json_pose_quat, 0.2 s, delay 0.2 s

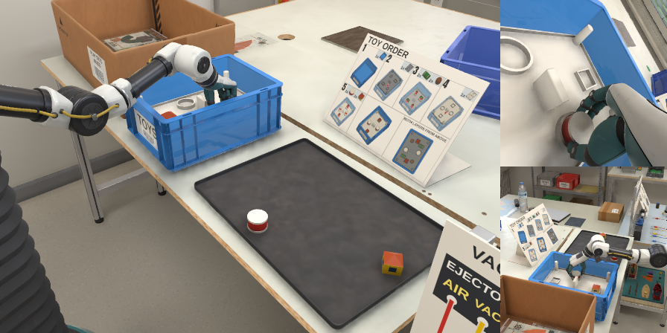R 701 -281 99, 4 -14 -99, 99 17 1, 39, tips 16 19 124, 25 74 125, 5 73 125, -10 43 56, -22 42 51. Base. Camera -231 -1023 746, 67 46 -58, 56 -83 -1
{"arm": {"position": [0.701, -0.281, 0.099], "rotation": [0.061, 0.642, 0.763, -0.043], "gripper": 0.039, "thumb": [0.016, 0.019, 0.124], "index": [0.025, 0.074, 0.125], "middle": [0.005, 0.073, 0.125], "ring": [-0.010, 0.043, 0.056], "little": [-0.022, 0.042, 0.051]}, "base": [0.000, 0.000, 0.000]}

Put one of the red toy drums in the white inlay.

{"arm": {"position": [0.700, -0.280, 0.099], "rotation": [0.062, 0.642, 0.763, -0.044], "gripper": 0.041, "thumb": [0.016, 0.017, 0.124], "index": [0.025, 0.076, 0.125], "middle": [0.005, 0.075, 0.125], "little": [-0.021, 0.041, 0.051]}}
